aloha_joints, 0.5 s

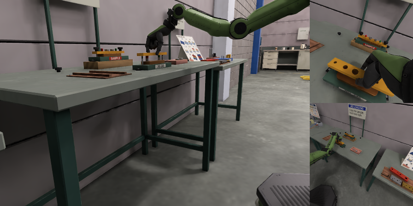R joints 58 3 55 -73 30, 771 -176 935, 12 27 -96, 90 -43 -1, 16, tips 16 25 124, 15 68 125, 6 45 63, -10 43 56. Torso joints 646. Base. Camera 689 881 944, 7 -97 -24, -100 -7 -2
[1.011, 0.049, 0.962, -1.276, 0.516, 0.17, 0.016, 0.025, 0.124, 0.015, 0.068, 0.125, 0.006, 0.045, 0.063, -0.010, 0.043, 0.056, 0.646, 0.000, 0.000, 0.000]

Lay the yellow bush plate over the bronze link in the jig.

[0.980, 0.049, 0.943, -1.227, 0.517, 0.01, 0.021, 0.067, 0.105, 0.023, 0.027, 0.104, 0.006, 0.045, 0.063, -0.010, 0.042, 0.056, 0.646, 0.000, 0.000, 0.000]
